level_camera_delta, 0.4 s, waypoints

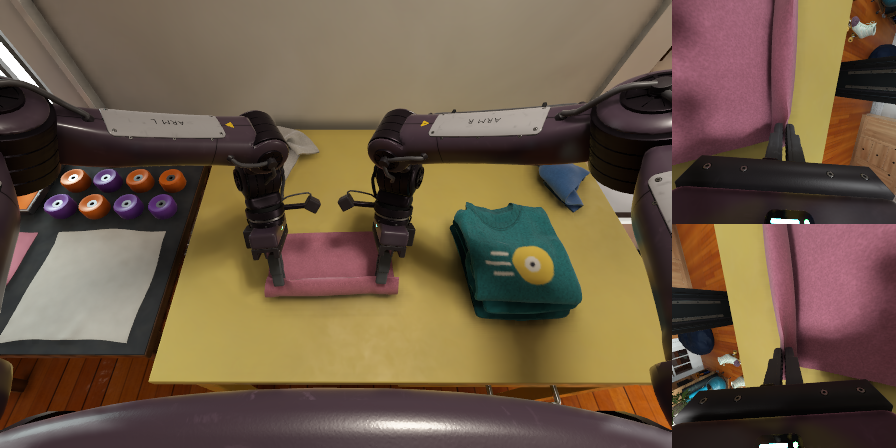R 90 588 268, -10 83 -55, 0 55 83, 4. L -113 588 263, 10 83 -55, 0 -55 -83, 4. Base. Head 0 56. Camera 1416, 0 83 55, 100 0 0

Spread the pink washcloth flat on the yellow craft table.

R500507518486500500496 L500506518485500500496 B500500500
